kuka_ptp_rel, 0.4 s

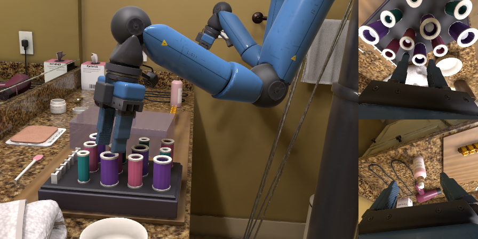R joints 49 -3 133 17 -111 -34, 355 -440 196, 39 -4 -92, 10 99 0, 94. L joints 21 15 103 -5 -107 24, 511 399 145, 14 15 -98, -73 68 0, 42. Torso joints 795. Base. Camera 356 1045 399, 4 -96 -29, -100 -6 6

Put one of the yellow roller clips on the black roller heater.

R: PTP_REL {A1 -0.14, A2 -0.03, A3 0.08, A4 -0.08, A5 0.00, A6 0.10}
L: PTP_REL {A1 -7.40, A2 -3.91, A3 8.07, A4 1.61, A5 -3.83, A6 -6.56}
L: GRIP(32.5)
